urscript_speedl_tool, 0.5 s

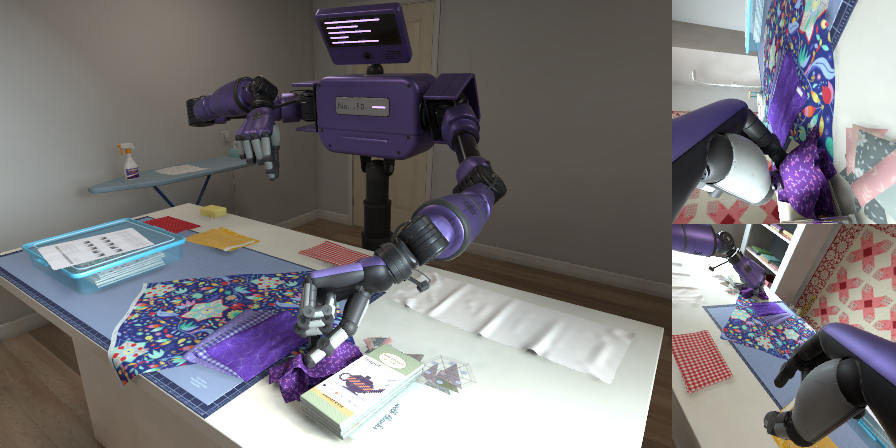R -236 347 1621, 14 98 -11, -18 -8 -98, 25, tips 26 46 218, 37 118 220, 2 76 129, -18 70 116, -38 68 104. L -52 564 800, -33 70 -63, 91 6 -41, 0, tips 9 -86 210, 36 -78 215, 11 -79 110, -17 -75 98, -39 -73 89. Camera 591, -1 32 95, 100 2 0

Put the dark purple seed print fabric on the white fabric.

speedl(in_tool([0.000, 0.000, 0.000, 0.00, 0.00, 0.00]), a=5) # right
rq_move(218) # right
set_thumb([0.000, 0.000, 0.000]) # right
set_index([0.000, 0.000, 0.000]) # right
set_middle([0.000, 0.000, 0.000]) # right
set_ring([0.000, 0.000, 0.000]) # right
set_little([0.000, 0.000, 0.000]) # right
speedl(in_tool([0.000, 0.000, 0.001, 0.00, 0.00, 0.00]), a=5) # left
rq_move(255) # left
set_thumb([-0.002, 0.001, 0.002]) # left
set_index([-0.003, -0.005, 0.003]) # left
set_middle([0.000, 0.000, 0.000]) # left
set_ring([0.000, 0.000, 0.000]) # left
set_little([0.000, 0.000, 0.000]) # left
